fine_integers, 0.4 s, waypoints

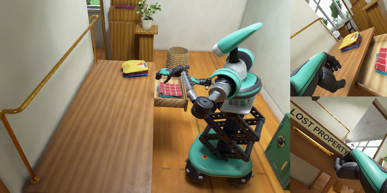R 484 -191 677, 68 39 -62, 53 31 79, 0, tips 34 65 102, 21 42 63, 6 40 64, -10 38 59, -22 37 55. L 503 236 944, 33 -7 -94, -92 18 -34, 34, tips 15 -22 124, 21 -71 125, 4 -71 125, -12 -72 122, -28 -73 109. Base. Camera -96 1396 1737, 44 -68 -59, -83 -55 2
48396,-19083,67711,12456,21519,10492,0,3431,6550,10161,2057,4226,6319,552,4025,6371,-1025,3788,5868,-2222,3748,5459,50269,23558,94372,-18416,22368,-3929,3399,1508,-2203,12450,2094,-7122,12505,414,-7083,12536,-1206,-7168,12196,-2782,-7321,10949,0,0,0

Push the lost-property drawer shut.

50471,-17910,67736,12471,21515,10478,0,3367,6581,10139,2063,4222,6312,550,4026,6357,-1032,3791,5866,-2163,3728,5523,50262,23532,94371,-18415,22370,-3929,3395,1502,-2157,12445,2096,-7072,12556,417,-7077,12540,-1204,-7186,12201,-2826,-7295,10948,-11,-5,-8
